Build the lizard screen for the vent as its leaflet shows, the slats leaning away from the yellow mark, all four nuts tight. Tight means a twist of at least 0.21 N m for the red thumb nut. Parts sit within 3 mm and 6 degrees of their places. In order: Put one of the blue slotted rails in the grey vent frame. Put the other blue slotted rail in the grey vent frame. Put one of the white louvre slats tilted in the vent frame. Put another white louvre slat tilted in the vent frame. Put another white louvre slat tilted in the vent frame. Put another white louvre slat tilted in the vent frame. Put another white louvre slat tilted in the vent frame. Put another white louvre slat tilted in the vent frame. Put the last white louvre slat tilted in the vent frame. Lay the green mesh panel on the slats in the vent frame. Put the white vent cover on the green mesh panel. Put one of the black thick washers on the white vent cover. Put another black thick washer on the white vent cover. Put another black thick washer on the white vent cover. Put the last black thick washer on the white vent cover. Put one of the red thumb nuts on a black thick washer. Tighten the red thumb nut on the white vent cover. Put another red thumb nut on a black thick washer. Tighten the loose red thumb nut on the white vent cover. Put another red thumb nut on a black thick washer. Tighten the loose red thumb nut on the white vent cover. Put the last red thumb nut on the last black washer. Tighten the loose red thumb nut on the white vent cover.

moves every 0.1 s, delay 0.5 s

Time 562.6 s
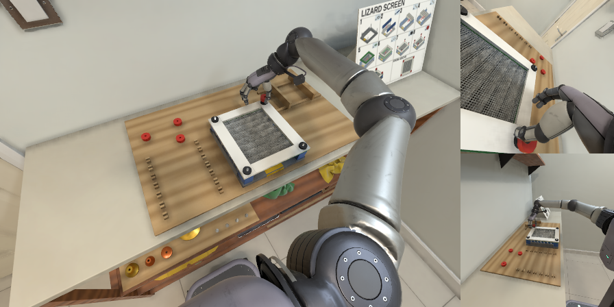C556 R523607379500600500400500496049t520506604i520568606m505568605r492534556e572563314 E473556

R522501497t491493501
R520501487t494489501e523503488
R513500480t499487501e528505486
R503500476t503488501e528505484
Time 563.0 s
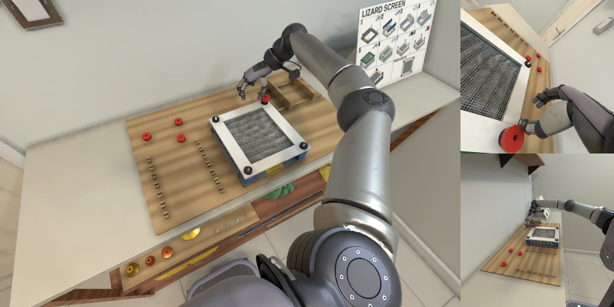C556 R523606384500600500400500496036t519518604i520568606m505568605r492534556e567563317 E473556

R493499478t508492501e520502488
R483498483t510497501
R478498492t510502501
R477498501t507507501
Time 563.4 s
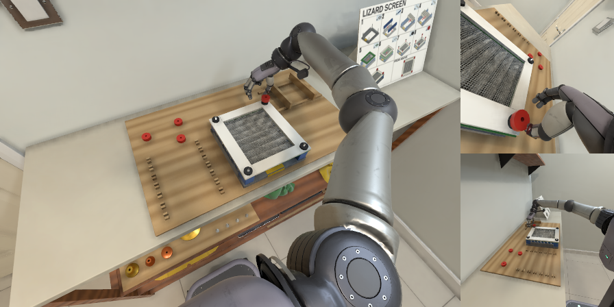C556 R528607383500600500400500496039t504516603i520568606m505568605r492534556e568563316 E473556

R480499509t504510500
R486499516t500512500
R495500520t496512500
R505500521t494508500
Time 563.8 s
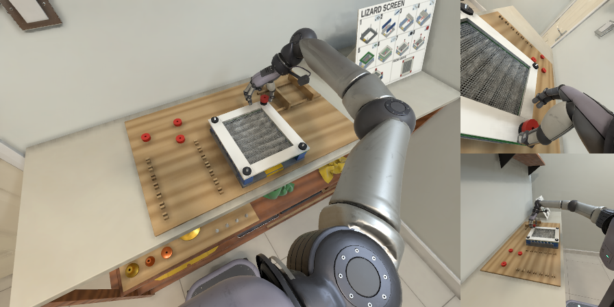C556 R527607378500600500400500496054t510501604i520568606m505568605r492534556e574565312 E473556

R514501516t492503500
R521501507t490498500
R522501497t490494501
R520501487t492489501
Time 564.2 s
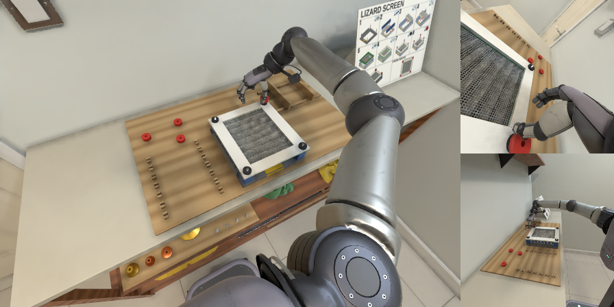C556 R522607381500600500400500496045t523510604i520568606m505568605r492534556e570564315 E473556

R513501481t497487501
R504500477t502486501
R493499477t507490501
R484498482t510495501
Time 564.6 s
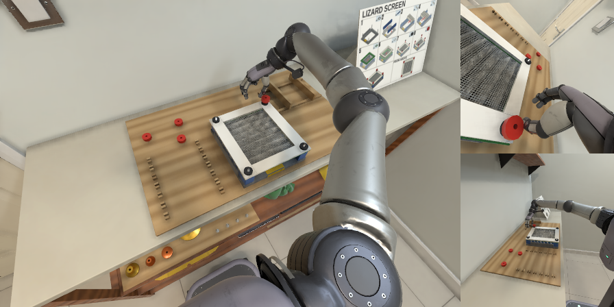C556 R526607385500600500400500496032t513523603i520568606m505568605r492534556e566564317 E473556

R478498491t511501501
R476499500t510506501
R479499509t506509501
R486499517t501512500
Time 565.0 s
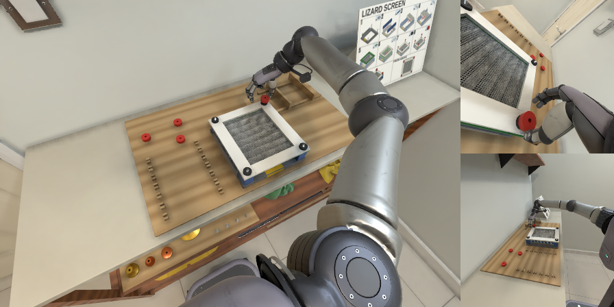C556 R529608379500600500400500496050t503505603i520568606m505568605r492534556e573564312 E473556

R495499520t497512500
R505500521t494511500
R513501516t490505500
R520502508t491499500
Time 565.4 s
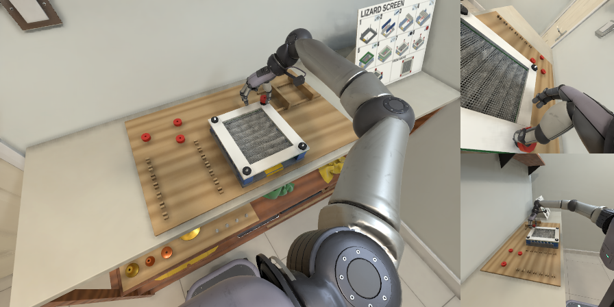C556 R524607378500600500400500496054t518500604i520568606m505568605r492534556e573564313 E473556

R522501497t489494501
R520501488t490489501
R520501485t494484502
R520501488t500482502e519505489
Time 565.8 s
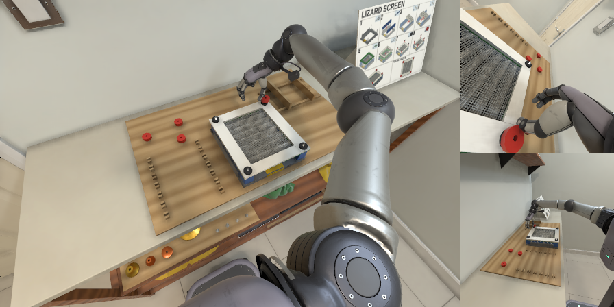C556 R523607384500600500400500496037t522518604i520568606m505568605r492534556e567564317 E473556

R516500491t505483502
Rt508491501
Rt506501500
Rt504505500
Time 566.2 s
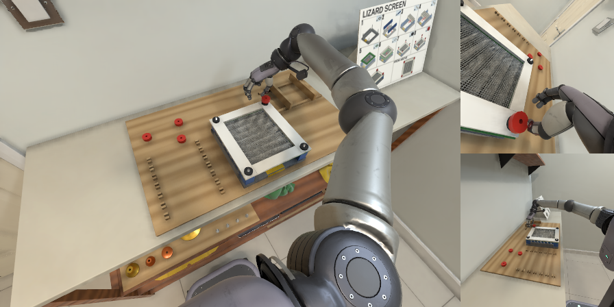C556 R528607383500600500400500496031t505523602i520568606m505568605r492534556e568564316 E473556

Rt502505500
R500499499
hold
R498499499
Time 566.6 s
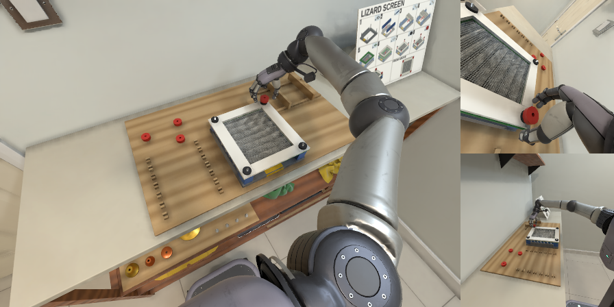C556 R532607381500600500400500496050t509505604i520568606m505568605r492534556e572565314 E473556

R494499499
R490499494
R486499488
R483499485
R480499486
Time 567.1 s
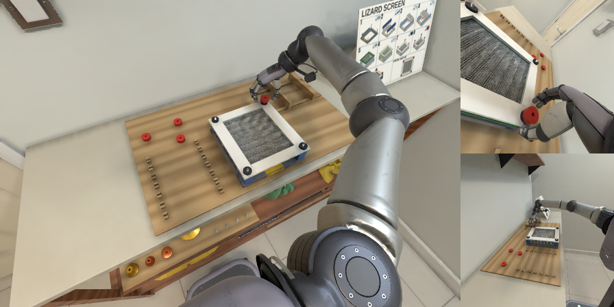C556 R533607381500600500400500496044t512510604i520568606m505568605r492534556e572565314 E473556

R478499493t501504500
R476499501t501507500
R480499510t500509500
R487500518t497510500
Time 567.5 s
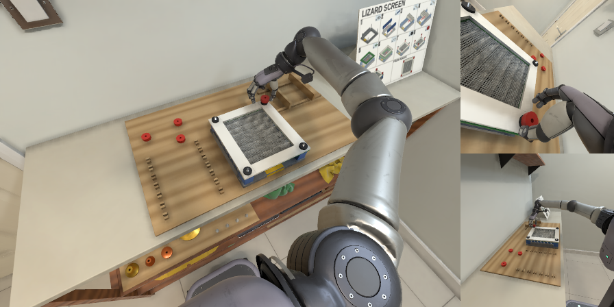C556 R530607380500600500400500496046t512509605i520568606m505568605r492534556e573565313 E473556

R497500521t494508500
R507501521t492503500
R515500514
R520500505t496496500
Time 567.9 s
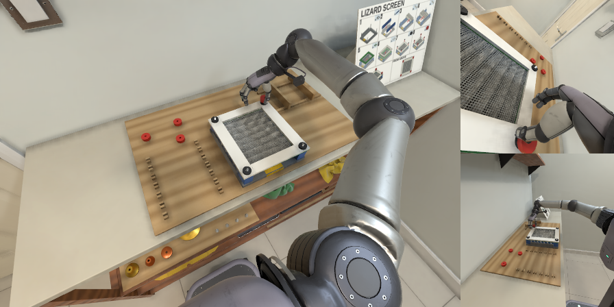C556 R523607378500600500400500496048t517507605i520568606m505568605r492534556e573564313 E473556

R520499495t498495500
R518499487t500493500
R516499485t503492500
R517499488t507491501
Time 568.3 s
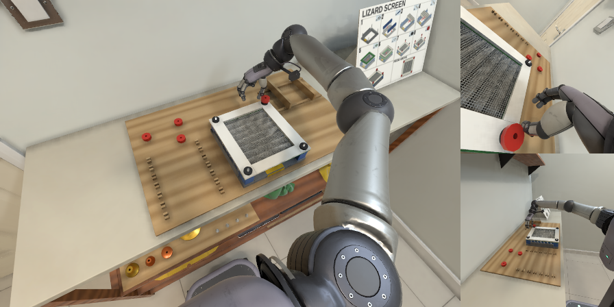C556 R523607384500600500400500496037t512518604i520568606m505568605r492534556e567564316 E473556

R514498491t510491501
R508498495t508496501
Rt502501500
hold
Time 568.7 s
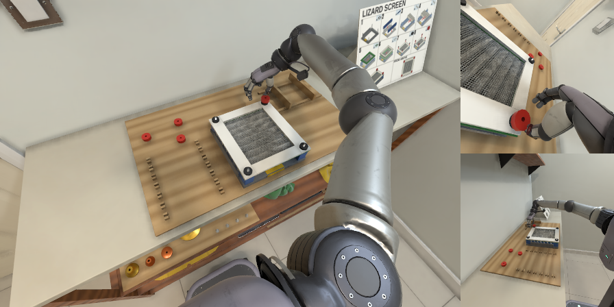C556 R529607383500600500400500495039t504516603i520568606m505568605r492534556e570564314 E473556

hold
R500499499
Rt499501500i500499500m500499500
Rt499505500i500495500m500495500
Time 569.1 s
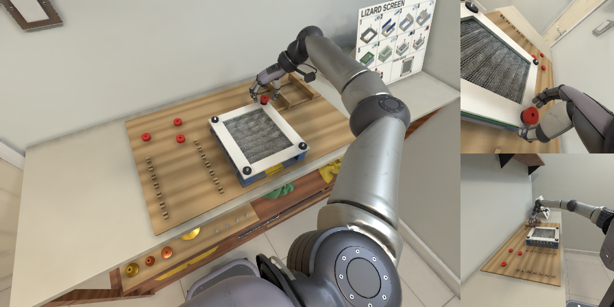C556 R532607381500600500400500496047t514508605i520568606m505568605r492534556e572564314 E473556

hold
Rt500505500i500494500m500495500
Rt500504500i500494500m500495500
Rt500504500i500494500m500495500
Rt500504500i500493500m500495500
Rt500504500i500493500m500495500
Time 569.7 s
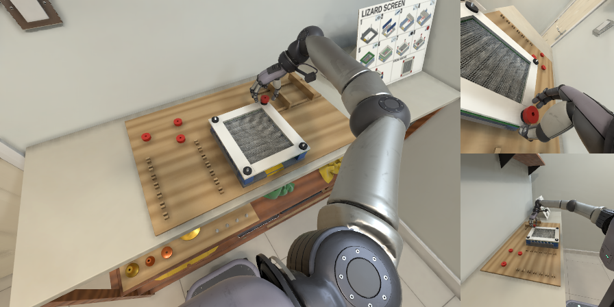C556 R533607381500600500400500496040t512512604i520565606m505565605r492534556e572564314 E473556

Rt500499500i500493500m500495500
Rt500499500i500498499m500495500
Rt501507499i499495498m500498499
Rt501517496i499492497m500496497r500500498
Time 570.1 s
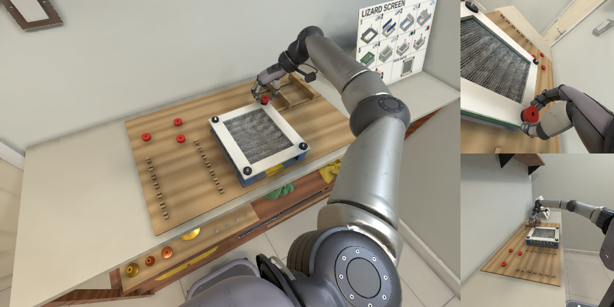C556 R533607381500600500400500496029t512517604i520559606m505559605r492534556e572564314 E473556

Rt502524494i498489497m500492496
R500499499500515500500t502523493i498488496m500491496r500500497
R500499499500537499500i498487496
R500499500500556499500m499490496r500500498e542502469
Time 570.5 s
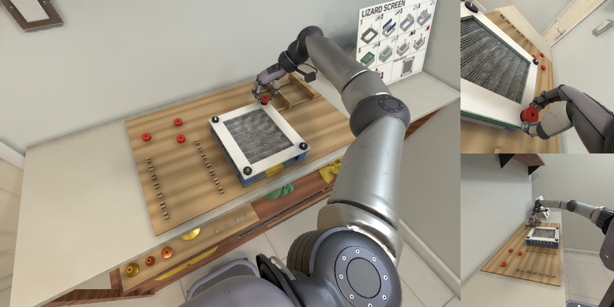C556 R533607381500600500400500496025t512516605i520554606m505554606r492534556e572564314 E473556

R500499500501566500500r500500498
R500499501502568501500t504520494m499489496r500500498
R500499501502568501500
R501498501502562502500t505520494r500500498
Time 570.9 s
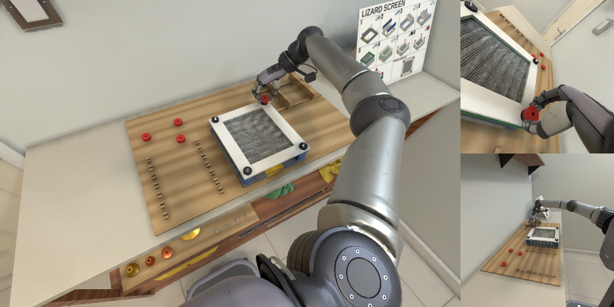C556 R533608381500600500400500503022t512520604i520554606m506555605r492534553e576564311 E473556

R501498501502545502500
hold
Rt508521494r500501498
hold
